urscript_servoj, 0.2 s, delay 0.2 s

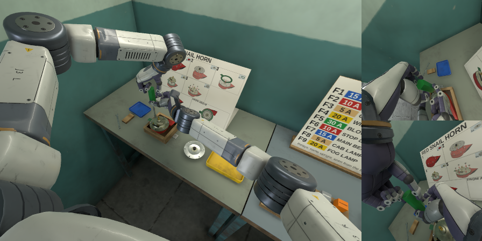R joints 59 -16 -85 50 -5 -13 144, 582 362 165, -6 95 -31, 100 6 0, 11, tips 15 28 124, 15 64 125, 7 44 66, -10 41 58, -21 40 52. L joints 103 42 -116 85 77 -102 139, 580 370 206, 0 0 -100, 16 -99 0, 24, tips 15 -20 124, 15 -74 125, 6 -44 74, -10 -40 66, -21 -39 60. Torso joints 776. Base. Head 24 48. Camera 123 31 645, 61 27 -74, 41 -91 0
servoj([1.0283, -0.2720, -1.4781, 0.8699, -0.0805, -0.2212, 2.5186]) # right
rq_move(227) # right
set_thumb([0.015, 0.028, 0.124]) # right
set_index([0.015, 0.064, 0.125]) # right
set_middle([0.007, 0.044, 0.066]) # right
set_ring([-0.010, 0.041, 0.058]) # right
set_little([-0.021, 0.040, 0.052]) # right
servoj([1.7996, 0.7416, -2.0317, 1.4833, 1.3443, -1.7759, 2.4183]) # left
rq_move(191) # left
set_thumb([0.015, -0.020, 0.124]) # left
set_index([0.015, -0.074, 0.125]) # left
set_middle([0.006, -0.044, 0.074]) # left
set_ring([-0.010, -0.040, 0.066]) # left
set_little([-0.021, -0.039, 0.060]) # left
set_torso([0.776])
set_base([0.000, 0.000, 0.0000])
set_head([0.4197, 0.8375])

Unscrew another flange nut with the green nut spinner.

servoj([1.0269, -0.2725, -1.4768, 0.8691, -0.0831, -0.2209, 2.5182]) # right
rq_move(255) # right
set_thumb([0.016, 0.041, 0.121]) # right
set_index([0.017, 0.051, 0.122]) # right
set_middle([0.007, 0.045, 0.063]) # right
set_ring([-0.010, 0.043, 0.056]) # right
set_little([-0.021, 0.041, 0.051]) # right
servoj([1.9159, 0.9830, -2.1300, 1.8196, 1.0257, -1.3466, 1.7768]) # left
rq_move(190) # left
set_thumb([0.014, -0.019, 0.124]) # left
set_index([0.015, -0.073, 0.125]) # left
set_ring([-0.010, -0.041, 0.065]) # left
set_base([0.000, 0.000, -0.0004])
set_head([0.4180, 0.8374])
